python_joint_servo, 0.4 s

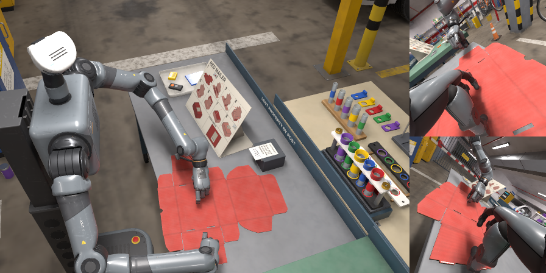R joints -1 45 -3 85 102 -72 -86, 462 -329 44, 11 32 -94, 31 89 34, 29, tips 18 15 108, 27 78 109, 6 44 75, -13 41 66. L joints 51 32 -81 87 81 -37 -30, 477 -45 16, -7 0 -100, -6 100 0, 39, tips 17 -8 116, 27 -84 117, 6 -44 75, -13 -40 67. Torso joints 765. Base. Camera 327 -996 1353, 13 69 -71, 98 -19 0
right.servo_j([-0.018, 0.785, -0.055, 1.491, 1.785, -1.249, -1.496])
right.gripper.move(0.029)
right.move_thumb(0.018, 0.015, 0.108)
right.move_index(0.027, 0.078, 0.109)
right.move_middle(0.006, 0.044, 0.075)
right.move_ring(-0.013, 0.041, 0.066)
left.servo_j([0.890, 0.566, -1.407, 1.526, 1.414, -0.653, -0.521])
left.gripper.move(0.039)
left.move_thumb(0.017, -0.008, 0.116)
left.move_index(0.027, -0.084, 0.117)
left.move_middle(0.006, -0.044, 0.075)
left.move_ring(-0.013, -0.040, 0.067)
torso.move(0.765)
base.move(0.000, 0.000, 0.000)

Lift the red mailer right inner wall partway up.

right.servo_j([0.044, 0.736, -0.082, 1.318, 1.770, -1.267, -1.610])
right.gripper.move(0.030)
right.move_thumb(0.017, 0.015, 0.109)
right.move_index(0.026, 0.077, 0.109)
left.servo_j([0.875, 0.541, -1.407, 1.478, 1.429, -0.641, -0.561])
left.move_thumb(0.017, -0.009, 0.115)
left.move_index(0.027, -0.083, 0.117)
left.move_ring(-0.013, -0.041, 0.066)
base.move(0.000, 0.000, 0.001)
